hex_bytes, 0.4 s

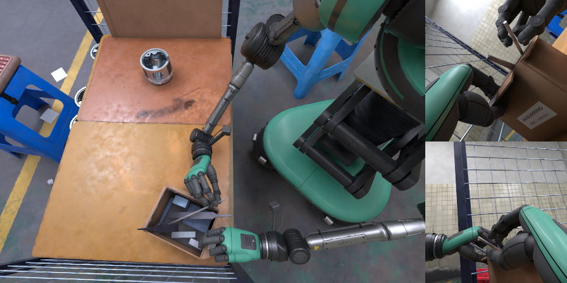R -1 594 67, 42 15 -90, -47 -81 -36, 13, tips 15 33 124, 23 62 125, 6 61 125, -10 40 66, -21 39 59. L -21 630 -41, -76 62 -21, 65 71 -26, 5, tips 15 -37 124, 24 -55 125, 6 -60 125, -10 -43 56, -22 -42 51. Camera 1092, -1 93 37, 100 1 0

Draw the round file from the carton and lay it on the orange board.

8057FA80F800800800F027FF82580D8057C68078037C180B800800800800803802800800800800800800FFF800800800800800800800800800800800800800800800
